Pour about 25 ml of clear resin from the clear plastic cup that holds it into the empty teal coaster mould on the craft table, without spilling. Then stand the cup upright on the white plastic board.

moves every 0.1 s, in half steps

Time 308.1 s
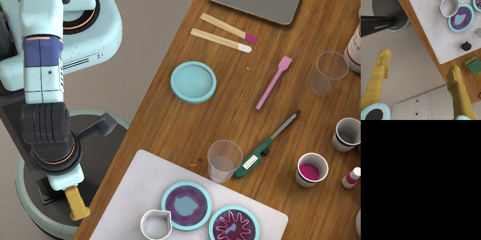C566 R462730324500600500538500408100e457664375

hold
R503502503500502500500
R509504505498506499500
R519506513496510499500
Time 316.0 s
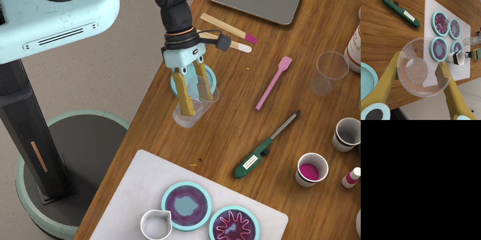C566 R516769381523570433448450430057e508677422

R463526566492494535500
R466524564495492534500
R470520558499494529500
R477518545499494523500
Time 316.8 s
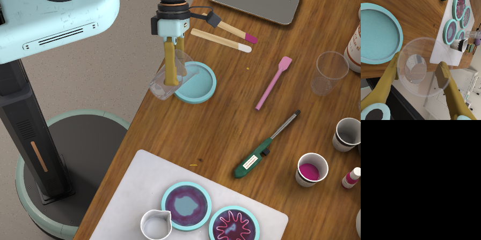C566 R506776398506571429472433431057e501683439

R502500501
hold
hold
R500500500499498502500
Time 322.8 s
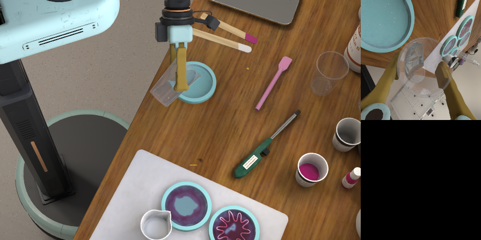C566 R507778397504571430513430430057e502686437

R495492503503524473500
R494490504501524473500
R494490504500524475500
R497490503502524475500
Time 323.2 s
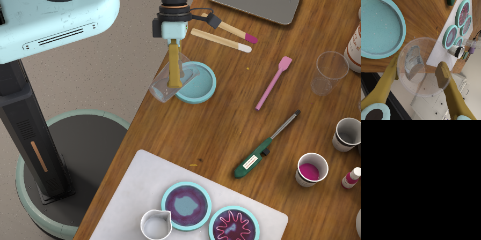C566 R506777398505571429487430429057e502684439

R497492503502524475500
R497492503502524475500
R498490506502524475500
R498492506501520477500
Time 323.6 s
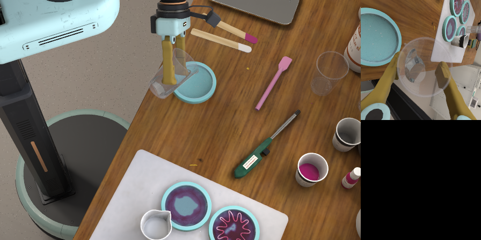C566 R506775399506571430462436433057e501682440

R499494504501516484500
R500496500502510488500
R500496500501508492500
hold
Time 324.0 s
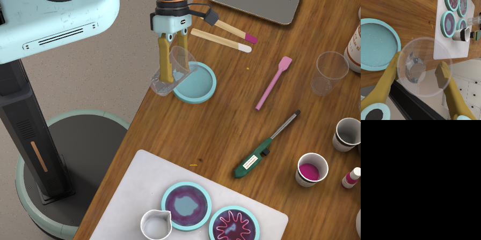C566 R505774399507571430449442437057e501681440

hold
hold
hold
hold
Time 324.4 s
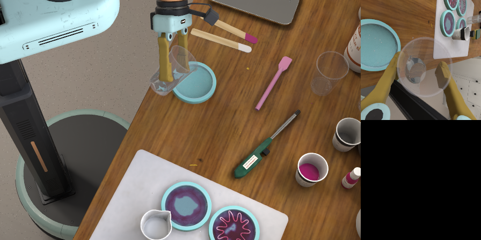C566 R505774399506571429449442437057e501681440

hold
hold
hold
hold
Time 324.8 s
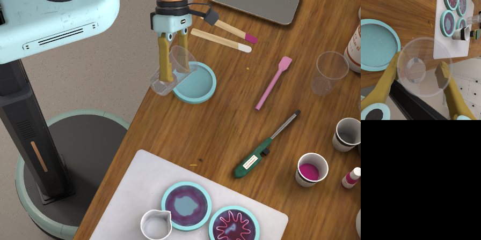C566 R505774399506571429449442437057e501681440

hold
hold
hold
hold
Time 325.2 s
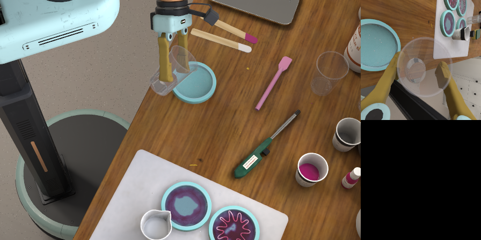C566 R505774399506571429449442437057e501681440

hold
hold
hold
hold
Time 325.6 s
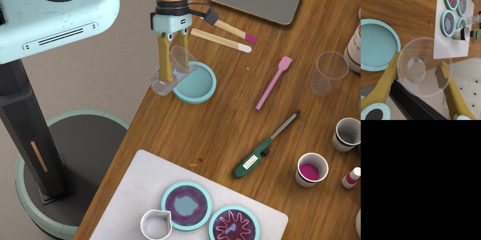C566 R505774399506571429449442437057e501681440

R499500496501502496500
R497500491502506494500
R494498481501512490500
R494496473501518484500
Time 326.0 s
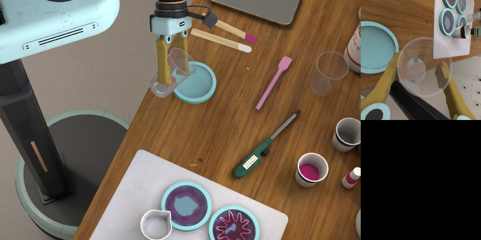C566 R505774398506571430445444438057e502681439

R491496463501524479500
R487496456501528477500
R486498449501528477500
R486498447501530477500
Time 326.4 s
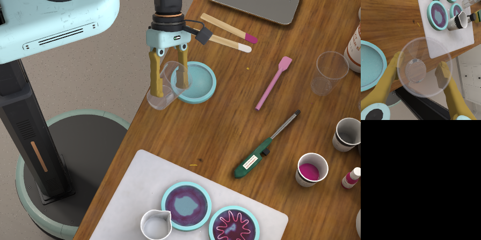C566 R503773388504571430425456451057e505680432

R485498444499530477500
R484498442499530477500
R483500437499532477500
R482502435499532478500
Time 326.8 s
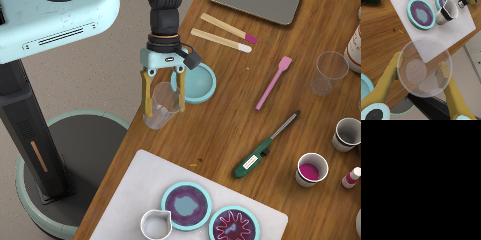C566 R499773376500571430409470470057e509681419

R481502430499530478500
R481504426498530476500
R481508420498530476500
R479512417498528476500
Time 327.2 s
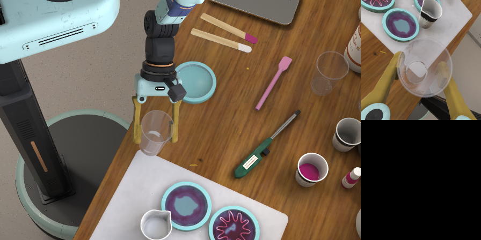C566 R496774362496571430402484489057e508682399

R480518422497524478500
R482526435497518482500
R489530458497510491500
R496530482497506495500
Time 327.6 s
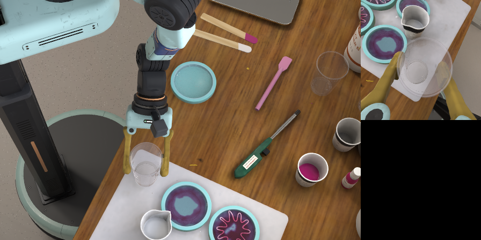C566 R491780346495571430400499506057e502687384

R500524494
R501518498500500500500
hold
R500502500
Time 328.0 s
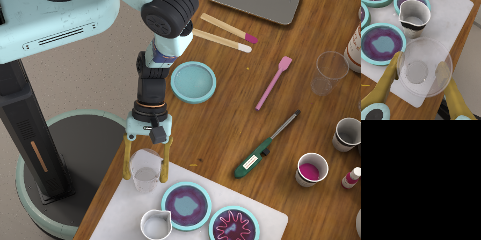C566 R491783346495571429400500507057e501691383

hold
hold
hold
hold
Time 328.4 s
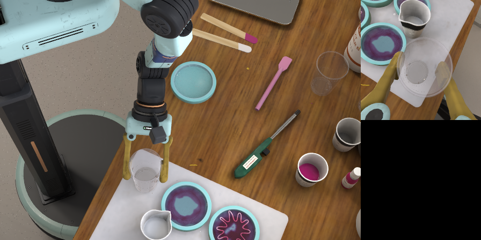C566 R491783346495571429400500507057e501691383

hold
hold
hold
hold
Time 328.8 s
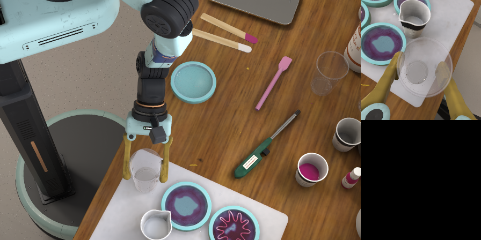C566 R491783346495571429400500507057e501691383

hold
hold
hold
hold
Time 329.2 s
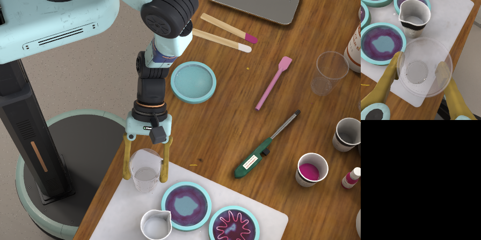C566 R491783346495571429400500507057e501691383

hold
hold
hold
R500500500500500500540
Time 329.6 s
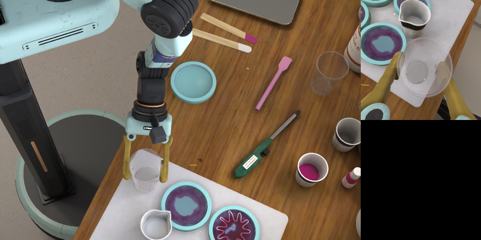C566 R491783346495571429400500507057e501691383

R500500500500500500540
R500500500500500500540
R500500500500500500540
R500500500500500500540
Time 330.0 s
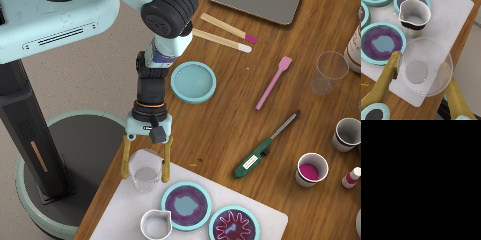C566 R491783346495571430400500507076e501691383

R500500500500500500524
hold
hold
R501500503
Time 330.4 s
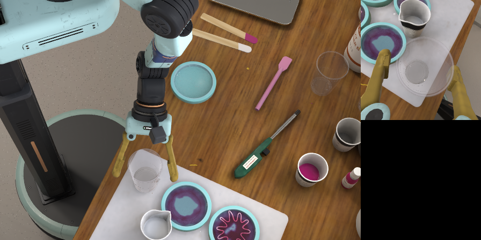C566 R491783346495571430400500507100e501691383

R501494509
R501486517
R502472532
R503458547
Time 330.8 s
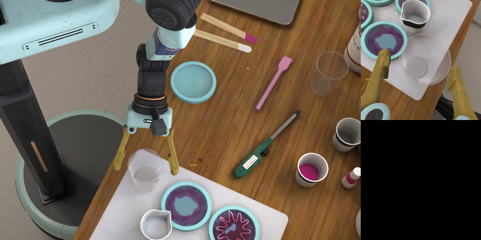C566 R492780350495571430400500507100e503688387

R504442558
R503434560
R504434552
R502444539
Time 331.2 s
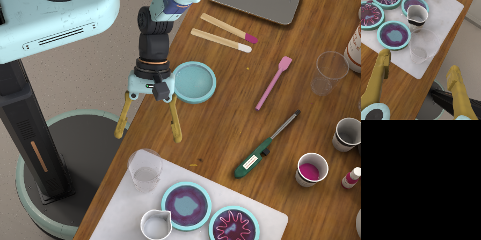C566 R493767362496571430400500506100e508676401

R500462525
R500476513
R501488504
hold
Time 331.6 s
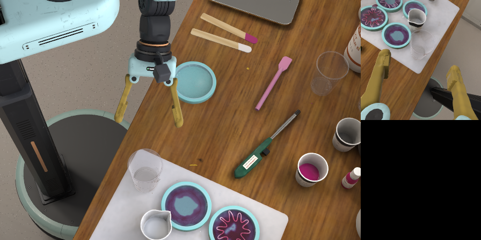C566 R493761366495571430400500507100e508670406

hold
hold
hold
hold
